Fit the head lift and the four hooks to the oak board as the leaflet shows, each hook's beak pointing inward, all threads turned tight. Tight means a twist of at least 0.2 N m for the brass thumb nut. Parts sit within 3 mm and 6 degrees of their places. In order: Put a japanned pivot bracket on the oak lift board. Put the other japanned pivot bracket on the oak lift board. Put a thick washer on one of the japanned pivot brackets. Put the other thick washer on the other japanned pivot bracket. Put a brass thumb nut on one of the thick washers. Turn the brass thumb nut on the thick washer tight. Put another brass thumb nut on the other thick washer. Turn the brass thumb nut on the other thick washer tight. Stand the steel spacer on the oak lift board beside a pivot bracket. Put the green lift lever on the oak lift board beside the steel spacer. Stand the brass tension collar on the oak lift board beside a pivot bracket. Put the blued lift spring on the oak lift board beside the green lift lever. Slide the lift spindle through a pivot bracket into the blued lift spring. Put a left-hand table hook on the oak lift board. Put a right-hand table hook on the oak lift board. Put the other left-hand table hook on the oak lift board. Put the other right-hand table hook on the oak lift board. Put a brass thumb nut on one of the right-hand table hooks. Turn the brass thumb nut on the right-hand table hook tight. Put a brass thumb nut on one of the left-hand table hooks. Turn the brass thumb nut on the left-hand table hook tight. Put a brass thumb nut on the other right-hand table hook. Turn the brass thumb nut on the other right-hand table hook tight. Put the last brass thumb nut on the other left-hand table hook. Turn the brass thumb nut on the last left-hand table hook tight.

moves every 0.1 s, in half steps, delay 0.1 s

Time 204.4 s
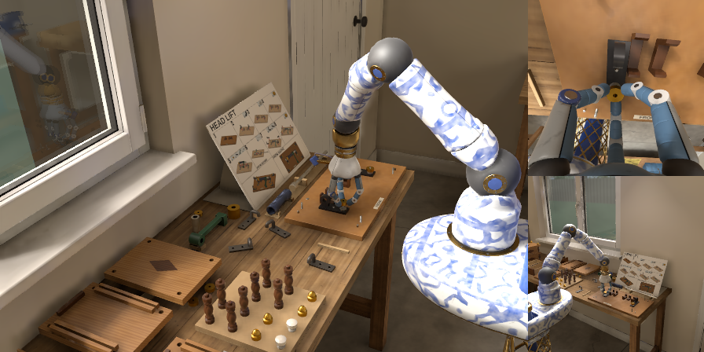C528 R550713595500600500580500560019t500481646i515508646m485509646e565593540

R500510500
R500510500
R500508500i490491494m508494496
R500498500t501511495i489491494m509493495
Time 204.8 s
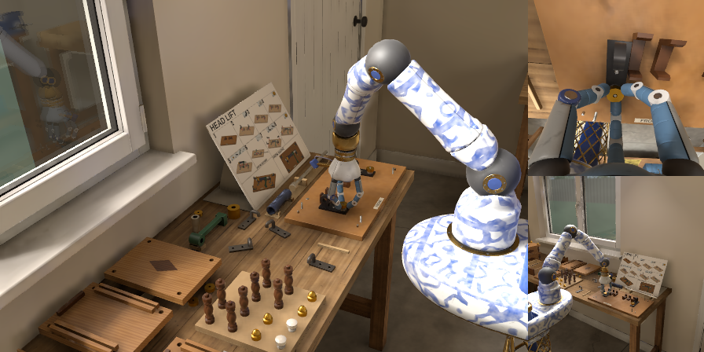C528 R550716595500600500580500560019t500481646i515508646m485509646e565594541

R500498500t501512495m510493495
Ri488491493
hold
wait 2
R502502499499548498500t501511496i490492495m508494496
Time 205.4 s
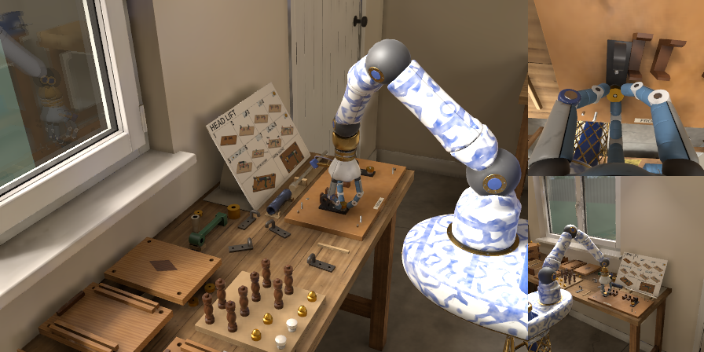C528 R550715595500600500580500560019t500481646i515508646m485509646e565594541

R502502496499598498500
R502502496499614498500t501511495i489492494
R503502497499618498500t500509496i491493495m507494496
R502504499499618498500t500503499i496498499m502498499
